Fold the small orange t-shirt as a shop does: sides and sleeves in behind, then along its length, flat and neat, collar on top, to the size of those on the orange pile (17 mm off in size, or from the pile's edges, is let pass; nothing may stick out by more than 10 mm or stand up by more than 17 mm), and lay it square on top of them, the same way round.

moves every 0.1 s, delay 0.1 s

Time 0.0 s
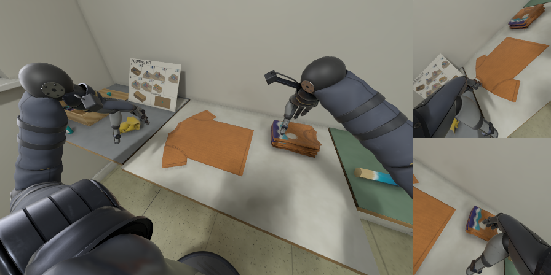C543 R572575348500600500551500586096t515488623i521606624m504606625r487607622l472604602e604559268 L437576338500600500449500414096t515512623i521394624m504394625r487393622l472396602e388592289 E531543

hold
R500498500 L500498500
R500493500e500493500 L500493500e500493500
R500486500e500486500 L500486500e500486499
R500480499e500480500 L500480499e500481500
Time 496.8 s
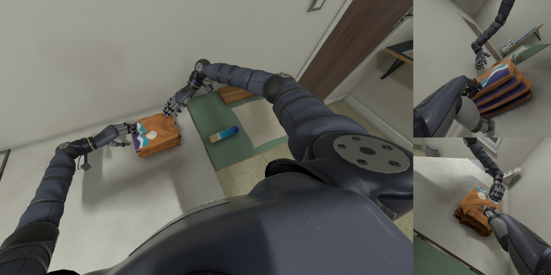C560 R474635362499599489410494457029t556604574i527644597m504654602r482645597l460623585e559576337 L408646331549579538438562452072t515497624i521409626m504410626r488409621l472407608e394606232 E475560

R494498489499500503500 L500491500
R493498486499501503500 L500488500m500502499
R492499485499501502500 L500488500m500498499
R492500484499500502500 L500489500m500496500
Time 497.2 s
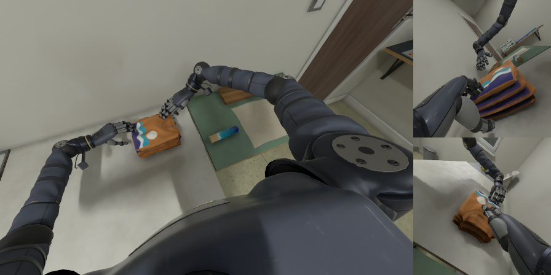C560 R471634356495599488410490458029t556604574i527644597m504654602r482645597l460623585e561577337 L408641331549579537438561452070t515497624i521409626m504413625r488409621l472407608e391604231 E475560

R491500484499500503500 L500490499m500496500
R491501484498500503500 L503491495
R491502484498500503500 L505491490
R491502483 L506493486
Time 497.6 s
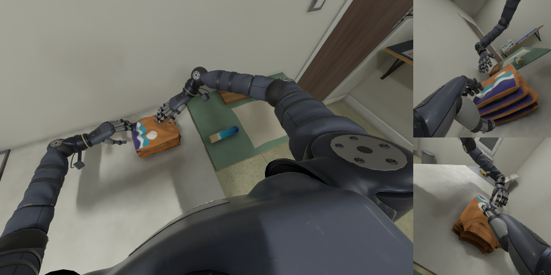C560 R467635350491599486410486458029t556604574i527644597m504654602r482645597l460623585e562579336 L409638329549579537438561452072t515497624i521409626m504410625r488409621l472407608e390604228 E475560

R491502483499500502500 L508495484
R491502482498500502500 L509498482
R490503482498501502500 L509500482
R490503482499501502500 L509501482
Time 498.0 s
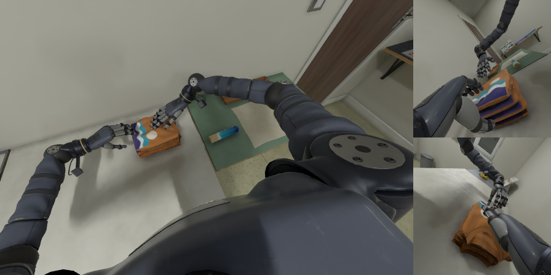C560 R463636342488598484411483459029t556604574i527644597m504654602r482645597l460623585e562581335 L413636322548579538437561452072t515497624i521409626m504409625r488409621l472407608e389604220 E475560

R491503482499500502500 L510502482e497499481
R493502486499500502500 L508503485
R495502491499500501500 L505503490
R498502496 L503501495
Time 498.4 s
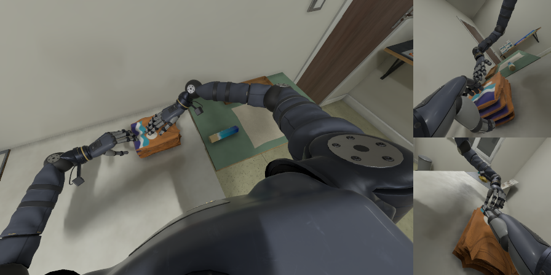C560 R459637335486597482411480460029t556604574i527644597m504654602r482645597l460623585e561583334 L416637315548579538438561452072t515497624i521409626m504409625r488409621l472407608e388604212 E475560

R500501498
hold
R500500500
hold
R500501500 L500502500
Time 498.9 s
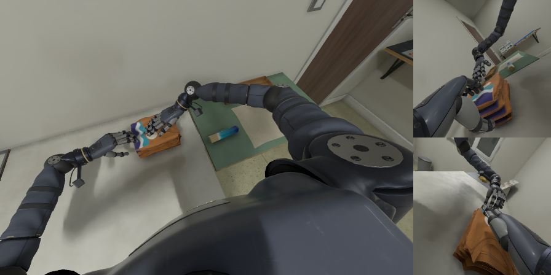C560 R459637335486597482411479460029t556604574i527644597m504654602r482645597l460623585e561583334 L417637314549579538438561452072t515497624i521409626m504409625r488409621l472407608e388604210 E475560

R500502500 L500505500
R499504500500500501500 L500509500
R499506500 L500512500
R499508500 L500512499
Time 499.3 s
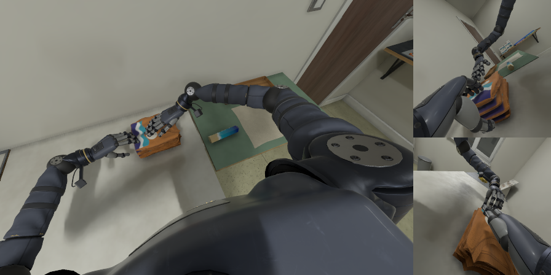C560 R459639334485597482411479460029t556604574i527644597m504654602r482645597l460623585e561585334 L417641314549579538438561452072t515497624i521409626m504409625r488409621l472407608e390606211 E475560

R498509500501500501500 L500511499
R499509500 L500510500
R499508500501500501500 L501508500
R499508500 L500506500
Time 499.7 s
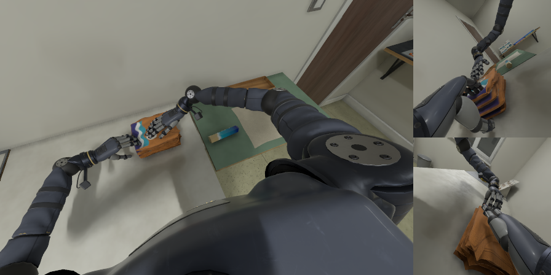C560 R458642335484597483411478460029t556604574i527644597m504654602r482645597l460623585e560586333 L417644314549579538438562452073t515497624i521409626m504409625r488409621l472407608e391607212 E475560

R500508500501500501500 L500504500
R500508500 L500503500i499501499
R500507501501500501500 L500503499
R501507500501500501500 L500502498
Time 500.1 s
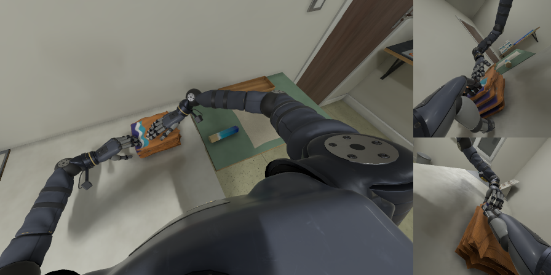C560 R458646335483597484411477459029t556604574i527644597m504654602r482645597l460623585e560588332 L417646314549579538438562452073t515497624i521408625m504409625r488409621l472407608e392608212 E475560

R502507500 L500502496
R502504500501500500500 L500502496i500503500
R503502500 Li500504501
R505501500m501499500 L500501498
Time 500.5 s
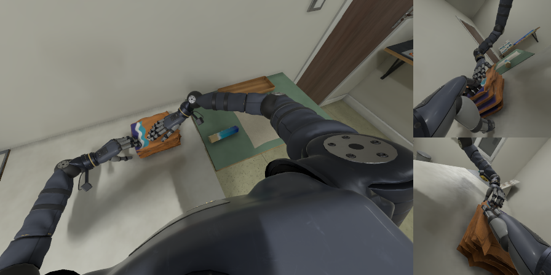C560 R458648335482597485412477459030t556604574i527644597m504654602r482645597l460623585e560589331 L417646313549579538438562452074t515497624i520407624m504408625r488409621l472407608e392608211 E475560

R506501500 Li501504501
R507500500m501499501 Li501505501m501503501
R507500501
R507500502r500499501
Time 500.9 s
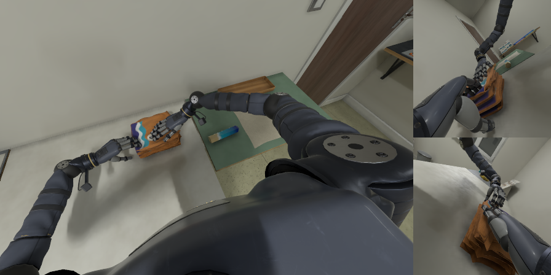C560 R461648335482597486412477459030t556604574i527644597m505654601r482645597l460623585e562589331 L417646313549579538438562452074t515497624i521408625m504408626r488409621l472407608e392608210 E475560

R507500502 Li501505501
R508500502m500499502 Lm500503500
R508500503500500499500
R509500504501500499500m499498502 Lm500503499
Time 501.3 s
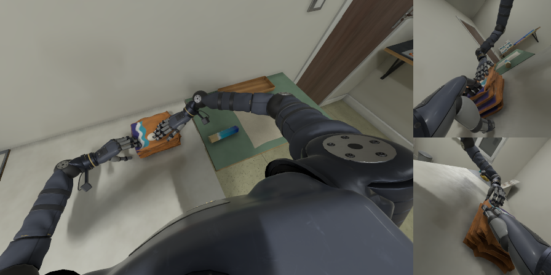C560 R465648336482597485412477459030t556604574i527644597m505654601r482645597l460623585e565589331 L417646313549578538438562452073t515497624i521408626m504408626r488409621l472407608e392608210 E475560

R509499504501500499500m499500500
R509499504501500498500m499500499 Li500505500
R508499505m500499500
R508500504500500499500m500499501
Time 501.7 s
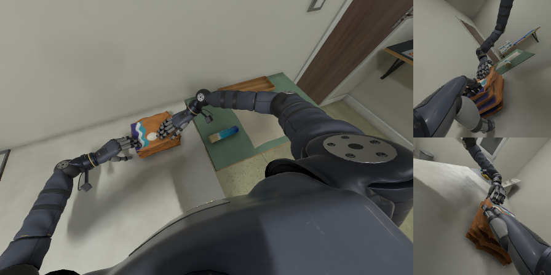C560 R469648338484598487411480458029t556604574i527644597m504653602r482645597l460623585e568587331 L417646313549578538438562452072t515497624i521409626m504409625r488409621l472407608e392608210 E475560

R509500503500500498500
R510499503501500498500
R510499504
R509499504501500498500r500500501 Li501505500
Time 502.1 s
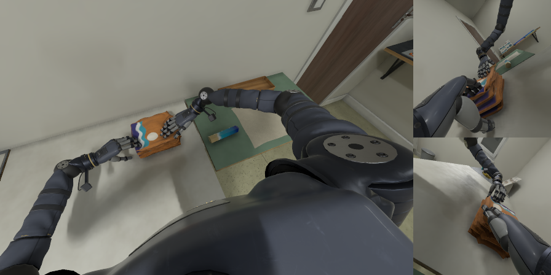C560 R473647340486598488411482458029t556604574i527644597m504654602r482645597l460623585e571586331 L417646313549578538438562452072t515497624i521409625m504409625r488409621l472407608e392608210 E475560

R509499504
R509499504501500498500
R508498503501500498500m500499500
R506497503500500498500r500500499
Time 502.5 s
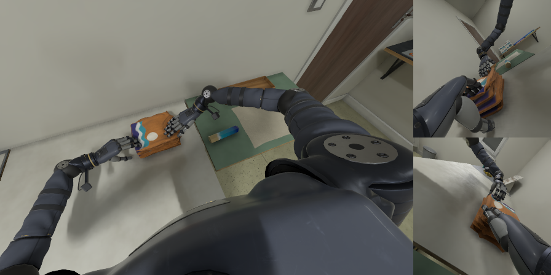C560 R477647341488599489410485458029t556604574i527644597m504654602r482645598l460623585e573584331 L417646313549578538438562452072t515497624i521409625m504409625r488409621l472407608e392608210 E475560

R506496503500500498500r500501499
R505494502501500498500r500500499 Lm500501500
R504491501501500498500
R503489501501500498500m500501500
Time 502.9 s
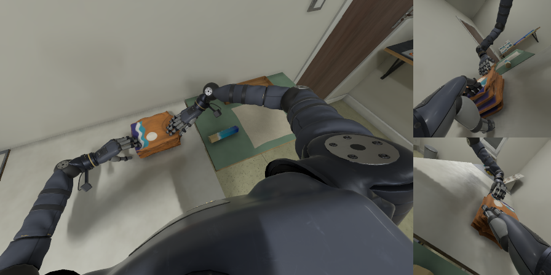C560 R479645342491599490410487458029t556604574i527644597m504653602r482645597l460623585e575582331 L417646313549578538438562452072t515497624i521409625m504409625r488409621l472407608e392608210 E475560

R502488502501500498500 Li500504500m500501501
R501488502501499497500
R501488502501499497500
R501487501501500498500
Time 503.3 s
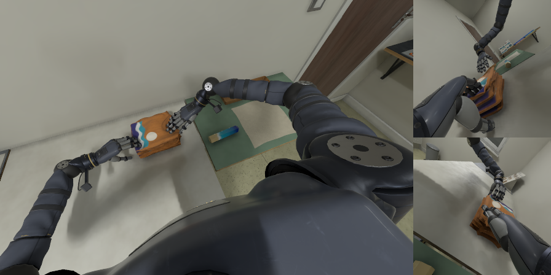C560 R480639343495600492410492457030t556604574i527644597m504654602r482645597l460623585e576579332 L417646313549578538438562452072t515497624i521409625m504409626r488409621l472407608e392608210 E475560

R501488501501500498500
R500490501 Li500504501m501501500
R499494500500500499500
R499497500
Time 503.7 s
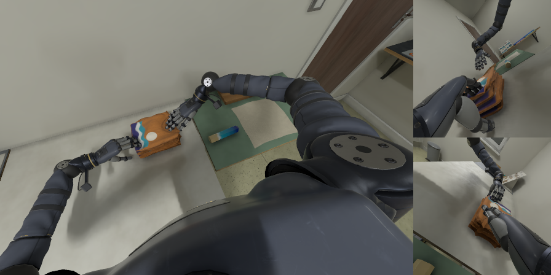C560 R481635344497600493410494457030t556604574i527644597m504654602r482645597l460623585e576576334 L417646313549578538438562452073t515497624i521409625m504409626r488409621l472407608e392608210 E475560

hold
hold
R500499501 L500501499m500501499
R500498501 L500500499
R499497501 L500497499
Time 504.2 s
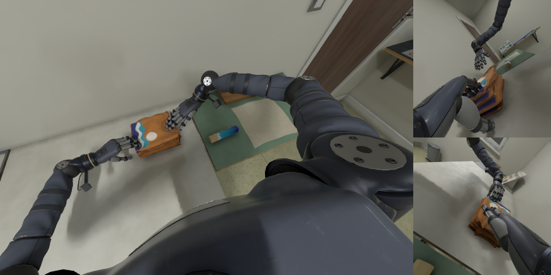C560 R481634344497600493410495457030t556604574i527644597m504654602r482645597l460623585e576576334 L417645313549579538438562452072t515497624i521409626m504409625r488409621l472407608e392608210 E475560

R498496502501500500500 L500494499
R498494502 L500491500i499503500
R498493503 L500488500
R497493504 L500488500i500498499m500499500
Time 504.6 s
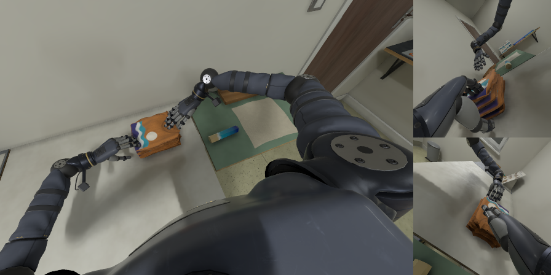C560 R480632345497600494410495457030t556604574i527644597m504654602r482645597l460623585e575575334 L417642312549579538438561452070t515497624i521413626m504410625r488409621l472407608e391607210 E475560

R497493504501500501500 L500489500i501497499
R497493505 L499491500i501497500e494494499
R497494505 L499492500i500498500
R497494505 L499494499
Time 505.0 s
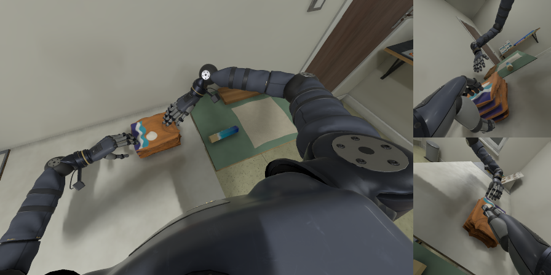C560 R479629347496600495410494457030t556604574i527644597m504654602r482645597l460623585e574574335 L417638312549579537438561452072t515497624i521410625m504409625r488409621l472407608e389605209 E475560

R497494505501500500500 L498496498501498499500t500501500i500499500r500499500
R496493505 L496497496501494498500
R496493506 L494498493502491498500i500499500l500499500
R496494506 L492499492503489498500t500501500
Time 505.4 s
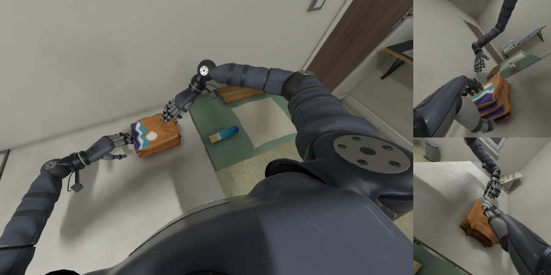C560 R477626349496600495410495457030t556604574i527644597m504654602r482645597l460623585e572573336 L415636311548578541442563449073t515497624i521409625m504409625r488408621l472407608e388604206 E475560

R496494506 L492500491503487497500t500502500i500499500m500498500r500499500l500499499
R496494506501500501500 L492500491504485496500
R496494506 L492501491504484497500i500498500r500498500l500497499
R496494507 L493501491504484498500i500499500
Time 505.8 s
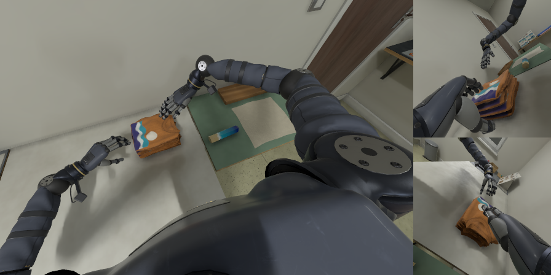C560 R475624352496600496410494457030t556604574i527644597m504654602r482645597l460623585e570572337 L411636308541573555456568441076t515499624i521408625m504407625r487407622l473409608e391605194 E475560

R495495507 L494501492504485498500t500501500i500499500
R495496508 L495502494504486498500
R495495508501500500500 L496503496504487498500t500501500i500499500m500499500r500499500e518507484
R494495508 L497503496503487498500l500499500e519508485
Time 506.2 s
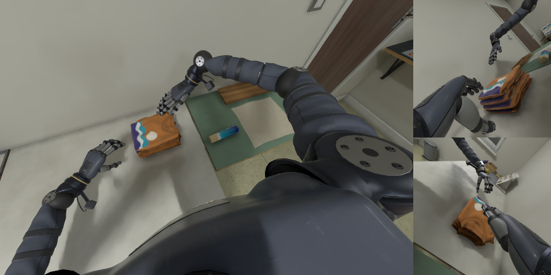C560 R473621355496600496410494457030t556604574i527644597m504654602r482645597l460623585e567571338 L408636305529568567473573437078t515500624i521407625m504407625r487406622l473405607e399608184 E475560

R494495509 L497502496503487499500t500501500i500499500m500498500r500499500e523510487
R495495509 L497503496504487499500e526512488
R494495509 L498504497504487499500t500501500i500499500r500499500l500498499e529514491
R494496510 L498504498503486500500
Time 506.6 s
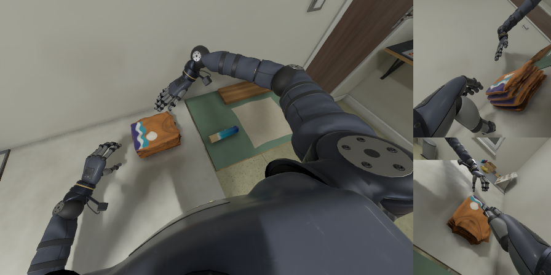C560 R470619359496600497410495457030t556604574i527644597m504654602r482645597l460623585e564570339 L406637304516564575487577437080t515501624i521406625m504405625r487405622l473406607e409612178 E475560

R493495511 L498504499503486500500t500501500i500499500r500499500
R493496510 L499505499504486500500l499498499
R494496509 L499505499504487500500
R495497508501500500500 L499504500503489500500
